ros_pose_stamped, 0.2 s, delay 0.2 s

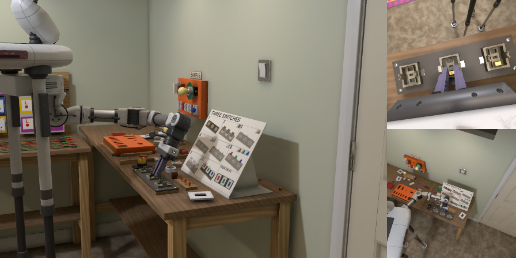R 429 -487 888, -41 17 -90, 33 94 2, 14. Base. Camera -575 -1770 1348, 67 72 -17, 73 -68 1
pose: {position: {x: 0.4292, y: -0.4873, z: 0.8880}, orientation: {x: -0.163, y: -0.960, z: -0.049, w: 0.223}}
gripper: {position: 0.0139}
base: {forward: 0.0000, left: 0.0000, turn_left: 0.000}

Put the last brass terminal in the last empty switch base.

pose: {position: {x: 0.4175, y: -0.4933, z: 0.9368}, orientation: {x: -0.162, y: -0.960, z: -0.049, w: 0.222}}
gripper: {position: 0.0140}
